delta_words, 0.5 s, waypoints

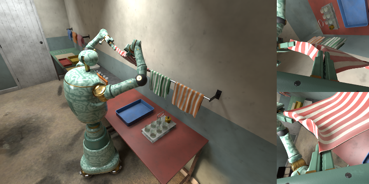R -94 413 1249, -41 60 69, 80 59 -4, 2. L -232 414 1422, 58 60 -55, 13 60 79, 2. Base. Camera 1084, 1 55 84, 100 -2 0

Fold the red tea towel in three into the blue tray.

R left 9 up 102 near 18 tipaway 3 tipright 4 close 2 L left 9 up 102 near 18 tipaway 3 tipright 4 close 2 B500500500
